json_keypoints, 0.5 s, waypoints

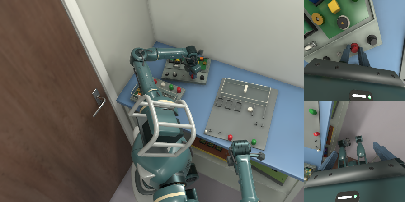R 334 -113 1102, 0 0 -100, 0 -100 0, 110. L 287 570 898, 0 0 -100, 44 -90 0, 24. Base. Camera 93 -585 2477, -4 55 -84, 98 -15 -15
{"right": {"points": [333.9, -113.5, 1222.3, 334.0, -48.2, 1102.4, 333.8, -178.2, 1102.1]}, "left": {"points": [286.4, 570.5, 1017.6, 296.5, 550.6, 897.6, 276.9, 590.4, 897.5]}, "base": [0.0, 0.0, 0.000]}

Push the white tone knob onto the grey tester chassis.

{"left": {"points": [289.2, 568.3, 1033.1, 301.5, 543.5, 913.1, 277.2, 593.0, 913.0]}}
